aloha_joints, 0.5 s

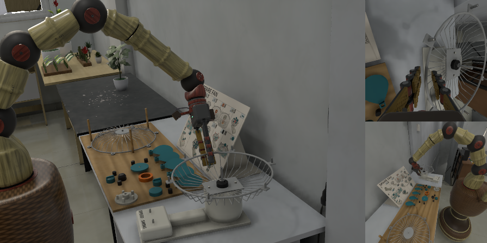R joints -4 30 29 75 -40 58 36, 669 -107 874, -5 -55 -83, -10 -83 56, 26. Torso joints 168. Base. Camera 207 -1337 1476, 28 90 -33, 94 -32 -8
[-0.071, 0.523, 0.514, 1.313, -0.699, 1.021, 0.632, 0.20, 0.168, 0.000, 0.000, 0.000]

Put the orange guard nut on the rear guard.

[-0.119, 0.422, 0.500, 1.377, -0.650, 1.016, 0.534, 0.24, 0.168, 0.000, 0.000, 0.000]
